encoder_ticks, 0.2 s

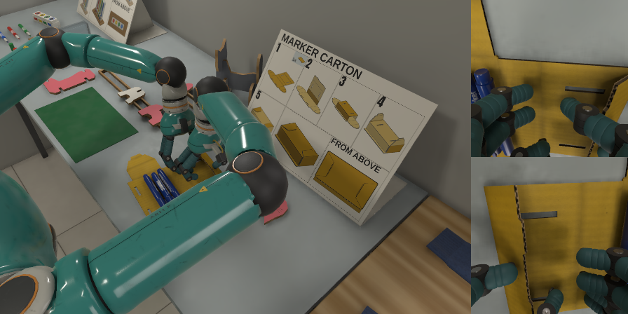R joints 129 44 -90 86 -70 78 76, 525 -9 24, -11 9 -99, -98 16 13, 48, tips 0 -35 130, 12 30 130, -12 30 131. L joints 116 56 -77 95 -72 76 52, 510 46 22, -16 -27 -95, 97 -21 -10, 24, tips 0 19 145, 12 -23 147, -12 -21 146. Torso joints 304. Base. Camera 158 -535 712, 47 52 -71, 74 -68 -1
3511,2548,1020,3026,1249,2933,2914,48,0,-35,130,12,30,130,-12,30,131,3366,2682,1174,3131,1228,2916,2636,24,0,19,145,12,-23,147,-12,-21,146,304,0,0,2048

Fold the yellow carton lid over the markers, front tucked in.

3499,2541,1015,3010,1276,2933,2897,42,0,-29,128,12,31,131,-12,30,131,3350,2676,1166,3128,1218,2902,2635,32,0,30,148,12,-18,148,-12,-21,146,305,0,0,2048
